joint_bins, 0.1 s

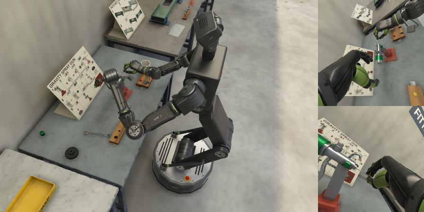R joints 24 28 -57 111 -46 -65 77, 538 -108 938, 76 -6 -65, 65 -3 76, 2, tips 15 36 124, 24 52 125, 6 54 125, -10 43 56, -22 42 51. L joints 52 36 -32 104 72 -86 -22, 505 142 1036, 13 0 -99, -41 91 -5, 62, tips 15 -8 124, 24 -85 126, 7 -86 125, -10 -40 66, -21 -39 60. Torso joints 456. Base. Camera 0 1000 2042, 16 -62 -77, -95 -31 6

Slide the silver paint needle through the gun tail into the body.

130 127 126 127 128 126 129 0 128 128 128 128 128 128 128 128 128 128 128 128 128 128 128 128 128 128 128 128 128 128 166 128 128 128 128 128 128 128 128 128 128 128 128 128 128 128 128 128 128 128
